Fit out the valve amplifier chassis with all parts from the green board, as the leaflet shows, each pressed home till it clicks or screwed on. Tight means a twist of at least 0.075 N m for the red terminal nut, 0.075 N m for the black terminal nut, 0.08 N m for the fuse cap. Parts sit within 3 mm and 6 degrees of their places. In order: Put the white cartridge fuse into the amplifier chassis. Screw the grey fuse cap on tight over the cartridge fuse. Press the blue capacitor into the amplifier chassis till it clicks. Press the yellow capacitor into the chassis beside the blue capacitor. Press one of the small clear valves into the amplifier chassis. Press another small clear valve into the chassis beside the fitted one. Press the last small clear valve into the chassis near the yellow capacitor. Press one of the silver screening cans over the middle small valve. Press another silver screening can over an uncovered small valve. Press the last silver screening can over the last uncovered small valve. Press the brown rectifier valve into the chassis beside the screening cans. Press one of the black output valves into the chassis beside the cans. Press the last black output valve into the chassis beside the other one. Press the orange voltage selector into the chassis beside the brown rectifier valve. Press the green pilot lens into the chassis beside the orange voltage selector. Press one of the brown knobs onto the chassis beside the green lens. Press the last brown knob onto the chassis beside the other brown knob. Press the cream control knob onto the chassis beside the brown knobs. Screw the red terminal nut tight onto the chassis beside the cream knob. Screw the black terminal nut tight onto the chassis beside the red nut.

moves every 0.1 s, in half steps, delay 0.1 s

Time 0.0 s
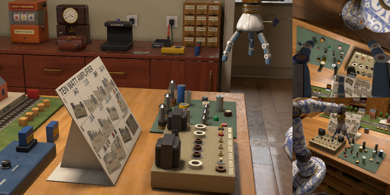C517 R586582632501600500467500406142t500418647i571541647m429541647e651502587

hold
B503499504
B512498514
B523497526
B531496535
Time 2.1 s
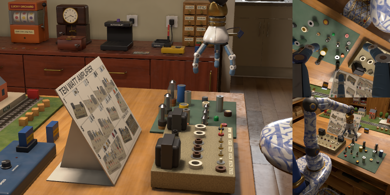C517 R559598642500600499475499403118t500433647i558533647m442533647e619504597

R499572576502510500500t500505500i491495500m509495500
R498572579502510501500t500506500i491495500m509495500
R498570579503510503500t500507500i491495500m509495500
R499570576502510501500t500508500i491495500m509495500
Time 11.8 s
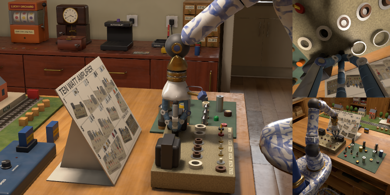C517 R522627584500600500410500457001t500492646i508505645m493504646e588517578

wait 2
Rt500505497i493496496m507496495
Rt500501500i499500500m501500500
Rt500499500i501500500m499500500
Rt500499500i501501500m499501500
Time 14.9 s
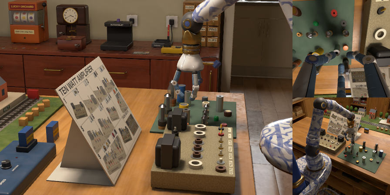C517 R539617638500600500436500423033t500476646i521512647m479512646e596512601

R531516598500480500500
R528516596500480500500
R529516600502478500500
R529514600502478501500
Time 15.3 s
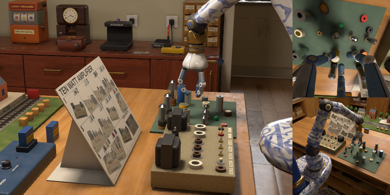C517 R545621659500600499449499414033t500476646i521512647m479512646e592516611

R529514598502478501500
R531516598502478500500
R530516596502478500500
R529516598502478501500
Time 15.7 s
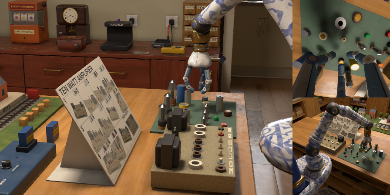C517 R552624681501600499464499407033t500476646i521512647m479512646e591522624

R531516600502478501500
R529520592502480500500e497544558
R526526584502480500500e496546554
R519528565502484501500
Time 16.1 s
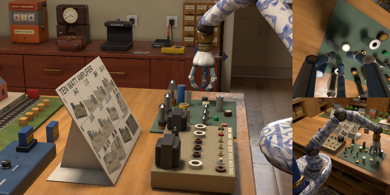C517 R559629701501600499480499402033t500476646i521512647m479512646e591532637

R511526539
R503520514
R499512502
R500504502
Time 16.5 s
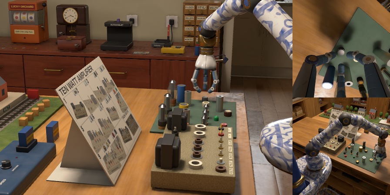C517 R561634709500600500485500401033t500476646i521512647m479512646e591535642

hold
hold
hold
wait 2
R501522498
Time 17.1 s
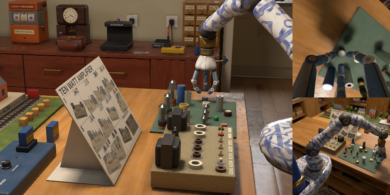C517 R561634709500600500485500401033t500476646i521512647m479512646e591535642

R503542497
R502542500
R502530500t500502500i498499500m502499500
R500516500500500500500t500505500i496497500m504498500
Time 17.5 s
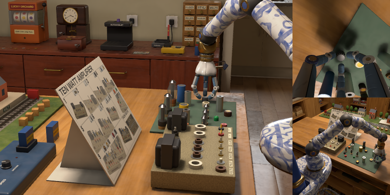C517 R561641709500600500485500401033t500476646i521512647m479512646e590538644

R500506500
R500502500t500505500i496497500m504498500
Rt500505500i495498500m504498500
Rt500505500i495498500m504498500
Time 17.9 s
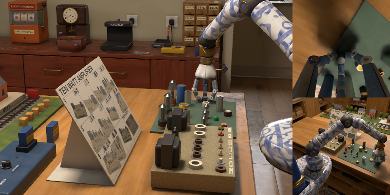C517 R561643709500600500485500401022t500481647i517509647m483510646e590539644

Rt500499500i499500500m504498500
Rt500503498i495497497m504498498
Rt500508496i489493494m509494495
Rt500510496i487493493m511493494
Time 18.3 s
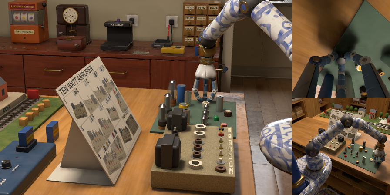C517 R561643709500600500485500401019t500482647i515509647m485509647e590539644

Ri488493494
R500494498i489493494m511494494
R499472494
R496448482500498500500
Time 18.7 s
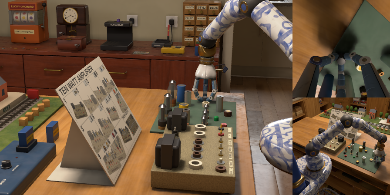C517 R561642708500600500485500401017t500483646i514508646m485508646e590537643

R488438456500490500500
R477444429500482500500t500510495
R471456410500478498500
R469470402498476499500t500511495i487492492m513493493e502456438
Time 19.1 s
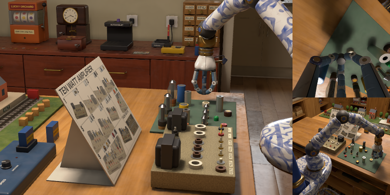C517 R558631700499600501492501400017t500483646i514508646m485508646e592529636

R468478399498476500500t500512494i485491491m514492492
R468480397498474500500i484490491m515491491
R470478398500474498500
R469478400500476498500
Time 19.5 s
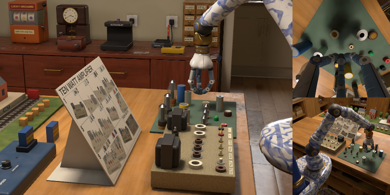C517 R552625678499600501510501401017t500484646i514508646m485508646e594520622

R468480399498476499500t500511495i486491492m513493493
R470480398498476499500t500510496i488492493m512494494
R468480399498476500500t500508496i489493494m510494495
R468478399498476500500
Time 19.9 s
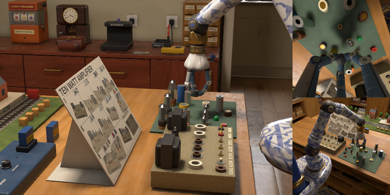C517 R544620653500600501531501405017t500484646i514508646m486509646e598513609

R469478400498476499500t500510495i487492493m511493494
R469478400498476500500t500510496i488493494
R471480400498476500500t500511495i487492493m512493493
R471480400500476500500t500509496i489493494m510495495
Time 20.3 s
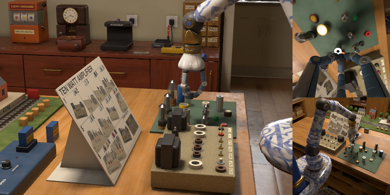C517 R537615631500600500547500412017t500483646i514508646m485508646e601510602

R468480399500476500500
R468478399498476500500
R469478400498476499500m510494495
R471480400498476499500e489504470
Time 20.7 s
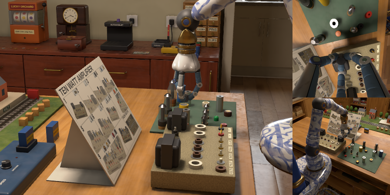C517 R530611610500600500563501422017t500483646i514508646m485508646e600509596

R468488399498474500500
R469502402500474500500
R477532425500480500500t500510496
R484556448498490500500t500509496
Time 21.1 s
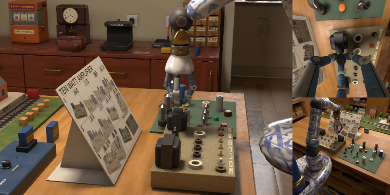C517 R523610588501600501576500435017t500483646i514508646m485508646e595512590

R494552473t500510495i488492493m511493494
R498536492t500512494i486491492m513492492
R500518500t500513494i485491491m515491492
R500508502t500509496i489493494m510494495
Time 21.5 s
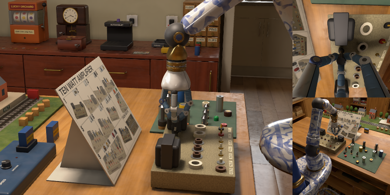C517 R522620583501600500578500437017t500484646i514508646m486508646e590514589

hold
hold
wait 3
R500502500
R500506500
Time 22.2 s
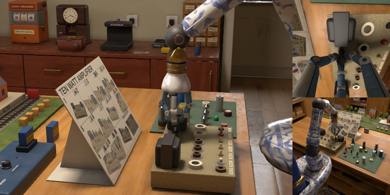C517 R522621583500600500578500437017t500484646i514508646m485508646e590514590

R500510502
R500510502
R500510500
R500510500
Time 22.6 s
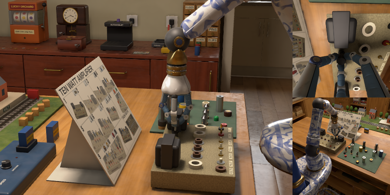C517 R522623584500600500578500437017t500484646i514508646m485508646e589515590

R500510500
R500510500
R500512500
R500512500
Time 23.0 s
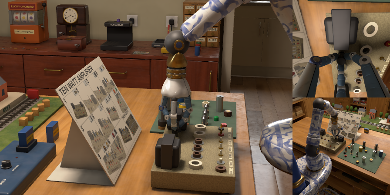C517 R522625584500600500578500437017t500484646i514508646m485508646e588516590

R500510500
R500510500
R500498500t500511495i488493494m512493494
Ri486492492m513493493
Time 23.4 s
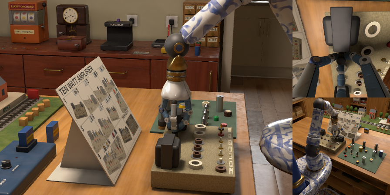C517 R522627583500600500578500437017t500484646i514508646m485508646e587516590

hold
Rm513492493
hold
hold
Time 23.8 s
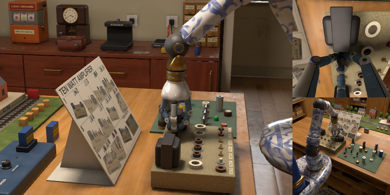C517 R522626583500600500578500437017t500484646i514508646m485509646e588516590

R500502500500526500500t500507497i489493495m510494495
R502502500502550500500i490494495
R501502498512542499500i489494495
R501504496522524499500t500509496i488494494m511494494
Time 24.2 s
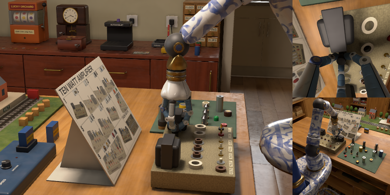C517 R522626584500600501562501421017t500484646i514508646m485509646e587516587

R501504494526514498500i487493493m512493494
R501504494528512498500t500510495
R499504496530512497500
R499502496527518500500t500509496i488493494m510494495
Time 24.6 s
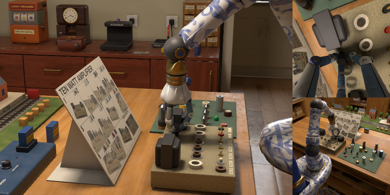C517 R522627583503598518553514417017t500484646i514508646m485508646e586518581

R500502498519548512500i487493493m511494494
R500502500510580524500
R500502500505596530500t500510495m510494495
R500502502505600532500e505506470
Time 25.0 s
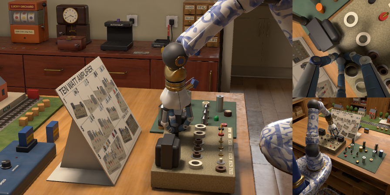C517 R522627583504595530510530405017t500483647i514508646m486508645e585520572

R500500502505600532500
R500502500503600532500
R499502502503600532500
R499502502505600532500
